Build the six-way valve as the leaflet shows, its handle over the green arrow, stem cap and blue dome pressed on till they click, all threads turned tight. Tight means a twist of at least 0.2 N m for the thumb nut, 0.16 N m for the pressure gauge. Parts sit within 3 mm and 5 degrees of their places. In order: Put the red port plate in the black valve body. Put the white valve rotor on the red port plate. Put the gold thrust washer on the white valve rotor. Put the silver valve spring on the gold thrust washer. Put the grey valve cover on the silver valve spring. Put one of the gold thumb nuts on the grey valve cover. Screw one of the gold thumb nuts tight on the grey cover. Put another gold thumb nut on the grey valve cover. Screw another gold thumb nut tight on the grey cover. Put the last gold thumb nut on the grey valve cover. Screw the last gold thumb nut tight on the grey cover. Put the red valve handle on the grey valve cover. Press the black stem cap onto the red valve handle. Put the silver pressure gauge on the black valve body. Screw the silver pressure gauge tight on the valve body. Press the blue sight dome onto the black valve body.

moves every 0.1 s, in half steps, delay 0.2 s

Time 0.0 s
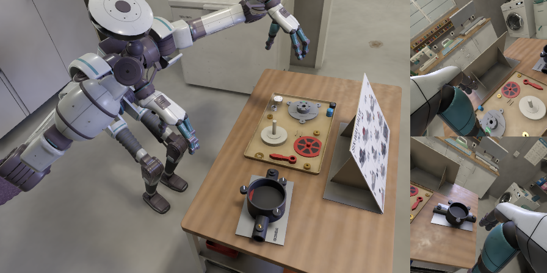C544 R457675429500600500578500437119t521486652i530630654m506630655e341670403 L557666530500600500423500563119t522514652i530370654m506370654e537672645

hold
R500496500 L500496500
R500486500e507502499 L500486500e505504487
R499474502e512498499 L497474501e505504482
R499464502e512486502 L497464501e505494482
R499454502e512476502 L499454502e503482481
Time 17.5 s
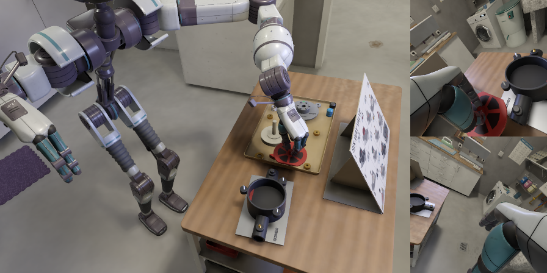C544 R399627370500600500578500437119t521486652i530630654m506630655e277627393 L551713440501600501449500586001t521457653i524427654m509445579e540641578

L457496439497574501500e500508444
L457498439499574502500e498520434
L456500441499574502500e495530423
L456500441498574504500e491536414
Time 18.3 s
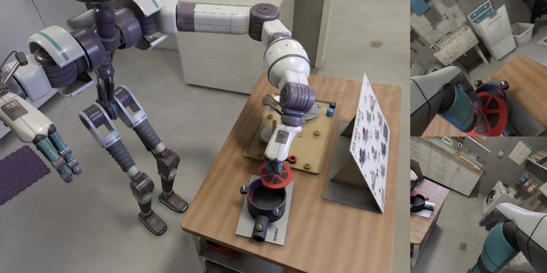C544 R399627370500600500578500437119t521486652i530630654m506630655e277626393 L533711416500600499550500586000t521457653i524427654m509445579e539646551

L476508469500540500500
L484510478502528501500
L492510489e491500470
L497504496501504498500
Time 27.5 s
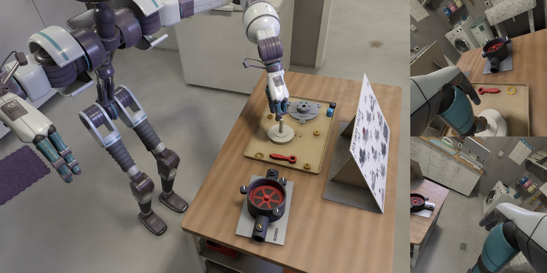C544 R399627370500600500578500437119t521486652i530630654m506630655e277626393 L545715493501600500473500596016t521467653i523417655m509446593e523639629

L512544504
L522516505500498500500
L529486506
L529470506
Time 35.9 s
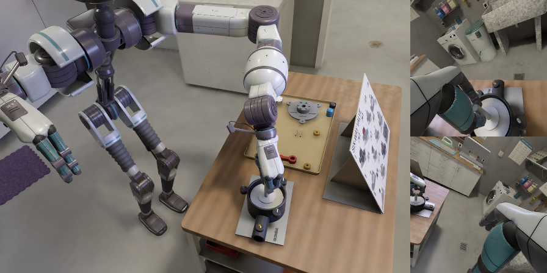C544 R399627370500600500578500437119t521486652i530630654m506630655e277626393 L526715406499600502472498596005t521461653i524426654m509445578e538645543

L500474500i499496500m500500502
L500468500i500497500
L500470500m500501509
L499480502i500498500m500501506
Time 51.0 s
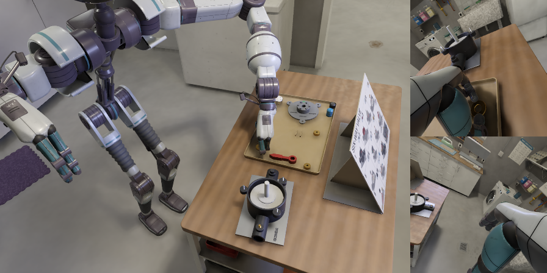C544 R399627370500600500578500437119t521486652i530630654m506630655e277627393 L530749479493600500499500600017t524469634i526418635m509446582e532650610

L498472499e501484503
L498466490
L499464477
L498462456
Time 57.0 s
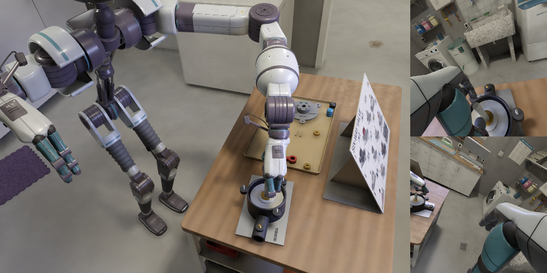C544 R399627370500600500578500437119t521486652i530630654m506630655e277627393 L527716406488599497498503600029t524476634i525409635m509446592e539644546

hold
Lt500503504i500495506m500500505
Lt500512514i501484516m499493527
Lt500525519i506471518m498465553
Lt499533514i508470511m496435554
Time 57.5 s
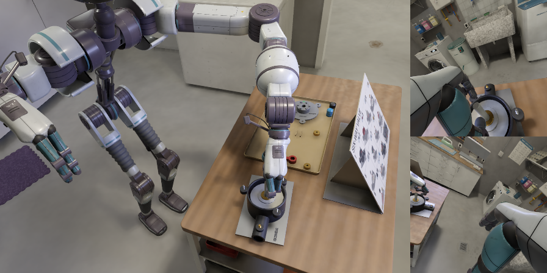C544 R399627370500600500578500437119t521486652i530630654m506630655e277627393 L527716406488599497498503600031t524477636i524405639m509446596e539644546

Lt498526504i507483503m500435532
Lt498514499i504495500m504462508
Lt498506499i502497499m504481500
hold
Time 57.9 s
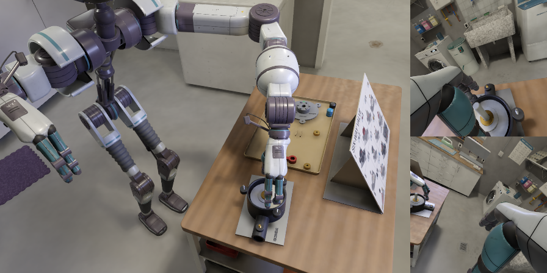C544 R399627370500600500578500437119t521486652i530630654m506630655e277627393 L527716406488599497498503600113t523510652i532373655m506382655e539644546

hold
L501488507t500498501i500504501m500502500
L503476515t500495501i500508501m500507500
L507456531500498500500t500492502i500511501m500510500
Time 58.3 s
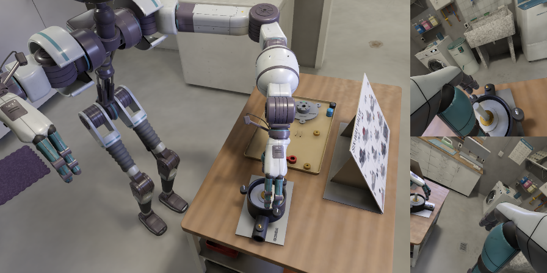C544 R399627370500600500578500437119t521486652i530630654m506630655e277627393 L527716406488599497498503600119t521514652i533370654m509370655e539644546

L509450543t500490501i500510500m500511500
L512452551501498498500t500489501i500510500m500511500e508466549
L512466556503498499500t500491500i500510500m500511500
L514486568503496499500i500511500m500511500
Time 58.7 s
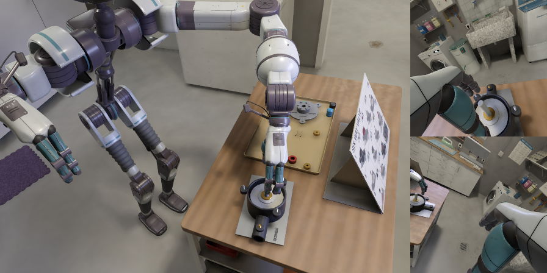C544 R399627370500600500578500437119t521486652i530630654m506630655e277627393 L528709411488599497497503600105t521507653i533382655m509380655e540641552

L516506581503494499500t500498498i500511500m500511500
L521518594501494498500t500495499i500511500m500511500e502498591
L522522604501494498500t500492500i500511500m500511500
L524524610501494498500t500490500i500511500m500511500
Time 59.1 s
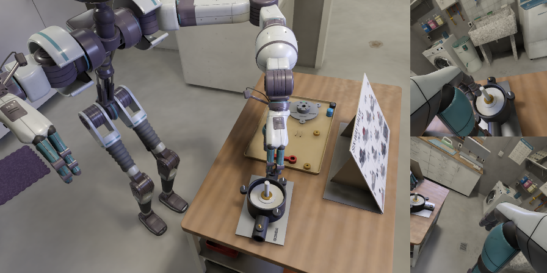C544 R399627370500600500578500437119t521486652i530630654m506630655e277626393 L531705425490599497495502600082t521497653i533396655m509394655e541637566

L522526609504496497500t500489500i500511500m500511500
L523528607504496497500t500489500i500505500m500511500e484502600
L523528607503494499500t500489500i500505500m500506500e479500602
L523526607503494499500t500489500i500504500m500504500e474500602
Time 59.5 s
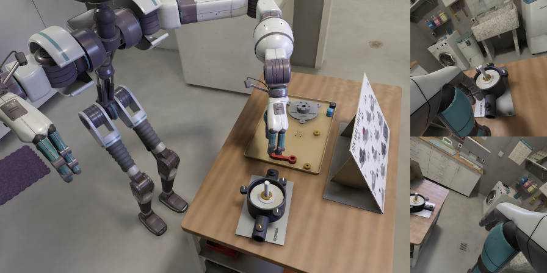C544 R399626370500600500578500437119t521486652i530630654m506630655e277627393 L536710450492600498490502600055t521485653i533411655m509410655e539638587

L522526609503494499500t500489500e470502597
L522528609502494496500t500498499i500503499m500503499e466502595
L523526607502494496500t501491498i500506499m500506498e462502595
L523526607501494498500t500499500i501500500m500499500e458500589
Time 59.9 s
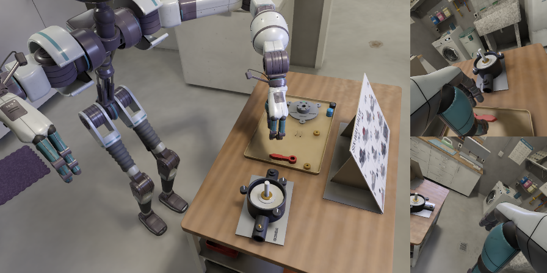C544 R399627370500600500578500437119t521486652i530630654m506630655e277626393 L540716472494600498486501599037t521472653i533415655m509415655e534638608

L523526607501494498500i500499500m500499500
L522528609503494499500t500494500i500501500m500501500
L523526607504494497500t500499500i500498500m500499500
L525524608502494496500
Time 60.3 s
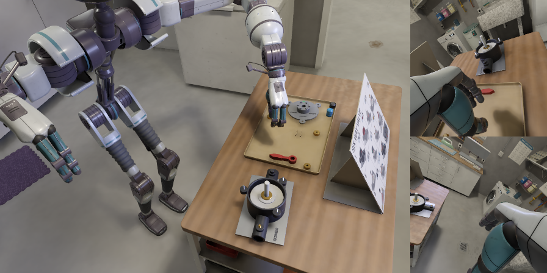C544 R399627370500600500578500437119t521486652i530630654m506630655e277626393 L545721494496600498482501598033t521470653i534417654m509416654e525639627

L523526607501494498500
L523526607501494498500
L522528604502494496500
L520524596
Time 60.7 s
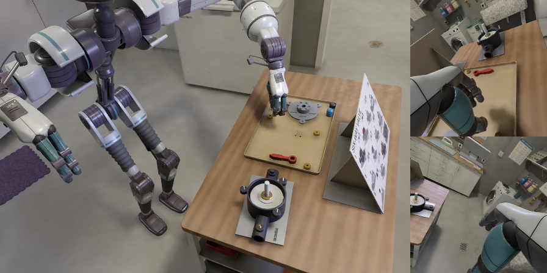C544 R399627370500600500578500437119t521486652i530630654m506630655e277626393 L549726514498600499478501598033t521468653i534415654m509416654e513638644

L517522584501496498500
L515514562501496498500
L509512543
L505506521
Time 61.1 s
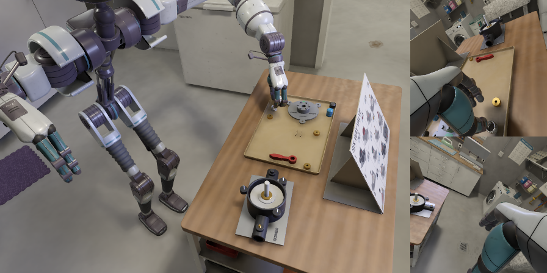C544 R399627370500600500578500437119t521486652i530630654m506630655e277626393 L553731534500600499475501597033t521469653i534415654m509416654e502636655

hold
hold
hold
L496508500500498500500t500503500i500498500m500497500
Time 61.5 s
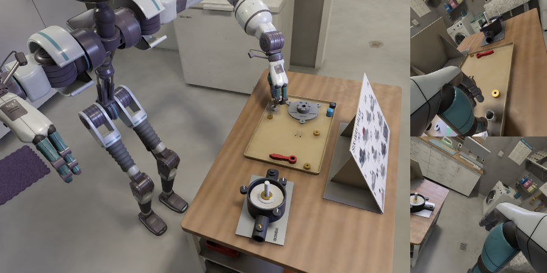C544 R399627370500600500578500437119t521486652i530630654m506630655e277626393 L554732540500600500474500596033t521469653i534415654m509416654e499636658

L492520498
L489534499
L489542499502500501500
L494538499
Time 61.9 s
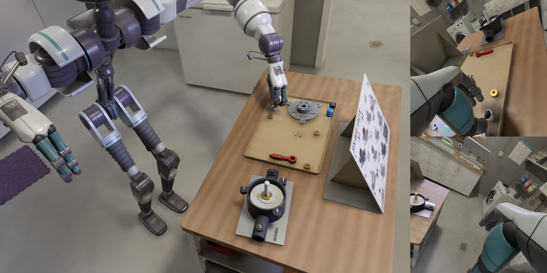C544 R399627370500600500578500437119t521486652i530630654m506630655e277626393 L553735539500600500473500596038t521471653i534413654m509413654e499636658

L498526499
L500518500
L500514500
L500508500
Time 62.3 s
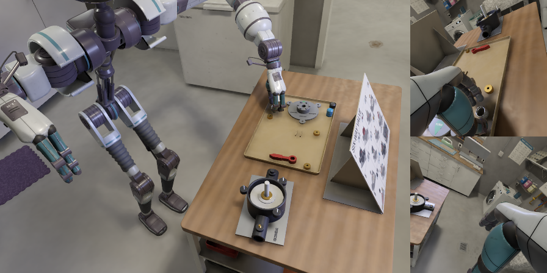C544 R399627370500600500578500437119t521486652i530630654m506630655e277626393 L552742539500600500473499596038t521472653i534413654m509413654e502637656

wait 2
Lt500499500i500501500m500501500
Lt500495500i500504500m500504500
hold
Li500504500m500504500
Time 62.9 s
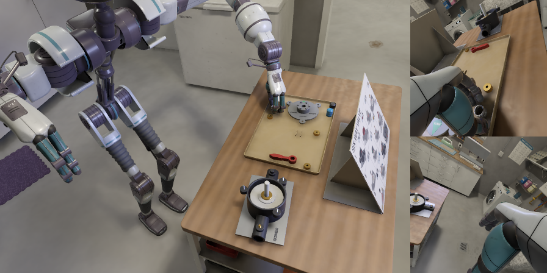C544 R399627370500600500578500437119t521486652i530630654m506630655e277626393 L552743539500600500473500596038t521471653i534413654m509413654e502637655

Lt500497500i500504500m500504500
Lt500497500i500504500m500504500
Li500504500m500504500
Lt500497500i500504500m500504500
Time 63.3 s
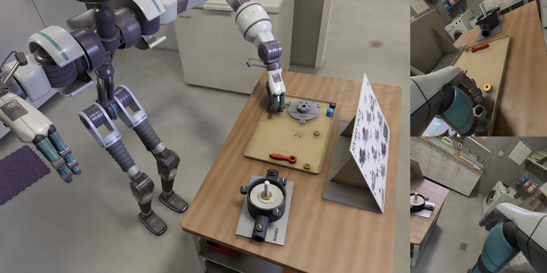C544 R399627370500600500578500437119t521486652i530630654m506630655e277626393 L552743539500600500473500596028t521467653i534418654m509418654e502637655

Lt500497500i500504500m500504500
Lt500497500i500505500m500504500
Lt500502500i499500500m500504500
Lt500499500i499501500m500500499
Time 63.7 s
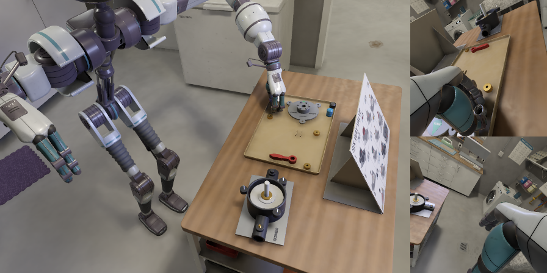C544 R399627370500600500578500437119t521486652i530630654m506630655e277626393 L552743539500600500473500596021t522464653i534423655m509423654e502637655

Lt500494499i499502499m500501499
Lt501490498i500504499m500501499
Lt501493499i500503499
Li500504499m500503500
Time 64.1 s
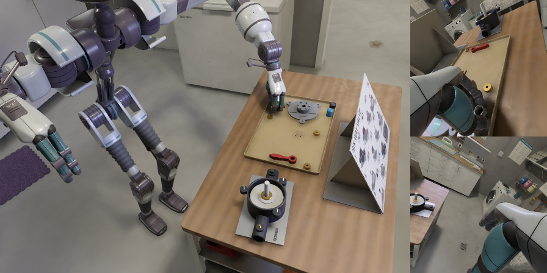C544 R399627370500600500578500437119t521486652i530630654m506630655e277626393 L552743539500600500473500596021t521465653i533423655m509424654e502637655

Lm500503499
Lt500493498
hold
L500498500
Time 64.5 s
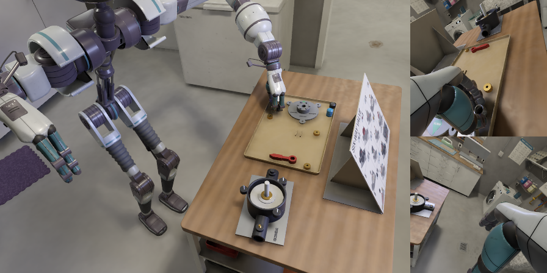C544 R399627370500600500578500437119t521486652i530630654m506630655e277626393 L552743539500600500473500596019t521463653i534424655m509424654e502637655

L500488500
L500474496
L496460482
L493452462
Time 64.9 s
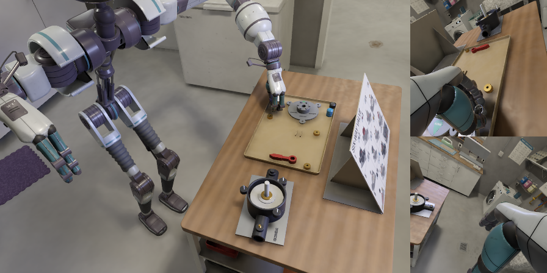C544 R399627370500600500578500437119t521486652i530630654m506630655e277626393 L552742539500600500473500596018t521463653i534424655m509424654e502637655

L487460439
L484470419
L479476406
L480474399t501494499e556506437
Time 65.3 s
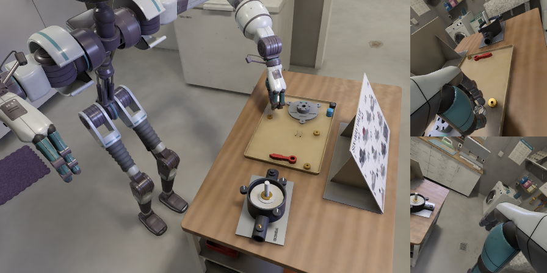C544 R399626370500600500578500437119t521486652i530630654m506630655e277626393 L550733530500600500473500596018t521463653i534424655m509424654e503637654

L478472396e558504429
L477468393e558500424
L474472394
L478472396
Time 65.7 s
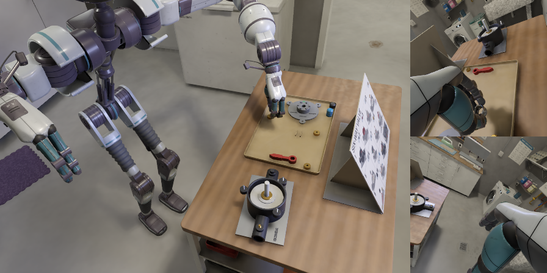C544 R399627370500600500578500437119t521486652i530630654m506630655e277626393 L547729512500600500473499596018t521463653i534424655m509424654e514639642

L479474397
L479472397
L478472396e545496406
L478472396
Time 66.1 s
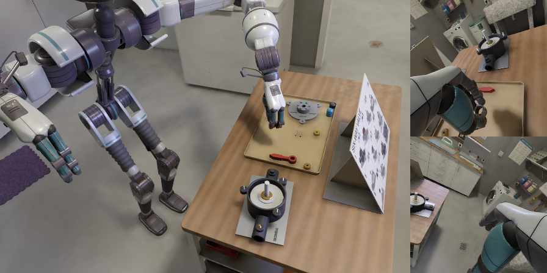C544 R399627370500600500578500437119t521486652i530630654m506630655e277626393 L542723490500600501473499596018t521463653i534424655m509424654e525640626

L478472396
L477474398
L478472396e528496399
L478472396e524492398
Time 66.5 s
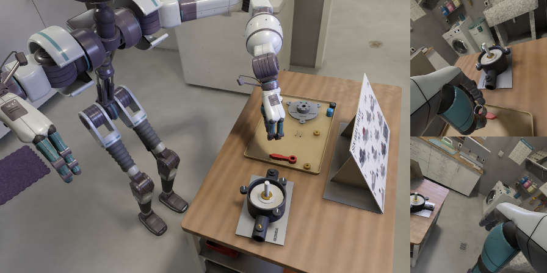C544 R399627370500600500578500437119t521486652i530630654m506630655e277626393 L538717469499600501473499596018t521463653i534424655m509424654e534640606

L480470395t502492498i499504499e519490395
L478472396e513494396
L478472396e509492396
L477474398t501492498i499505498m500504499e505492396
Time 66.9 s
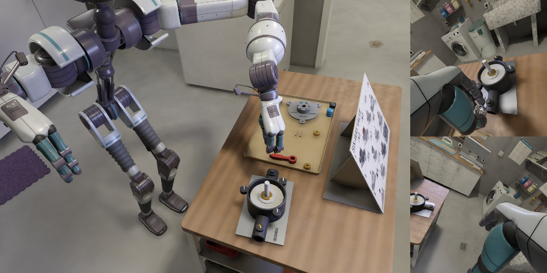C544 R399627370500600500578500437119t521486652i530630654m506630655e277627393 L534712447499600501473499596018t521463653i534424655m509424654e539639585

L479472397t501491498i499506498e500492396
L479470399e495490398
L480476408
L483478421
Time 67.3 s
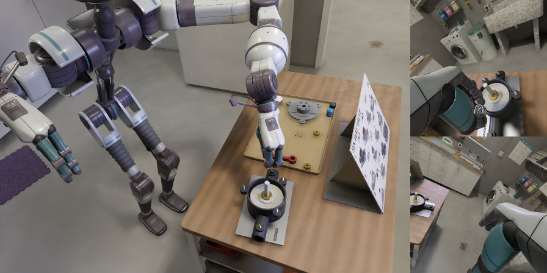C544 R399627370500600500578500437119t521486652i530630654m506630655e277627393 L530706426499600501473499596018t522462653i534424655m509425654e541637564

L487486443
L491490461
hold
L500498496
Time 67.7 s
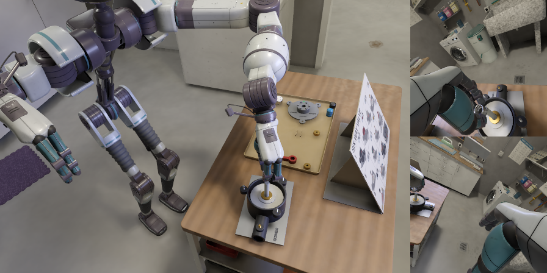C544 R399627370500600500578500437119t521486652i530630654m506630655e277626393 L526701408499600501473499596018t522462653i534424654m509425654e539636547

L502500501
hold
L501502498501500498500
L500512496504500500500
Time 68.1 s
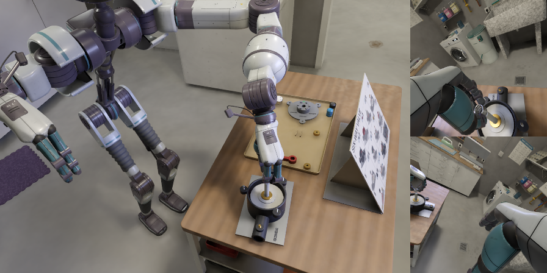C544 R399627370500600500578500437119t521486652i530630654m506630655e277626393 L526701407500600500473500596018t522462653i534424654m509425654e539636545

L501520494507500499500
L500524496e497500485
L499520497
L500518500
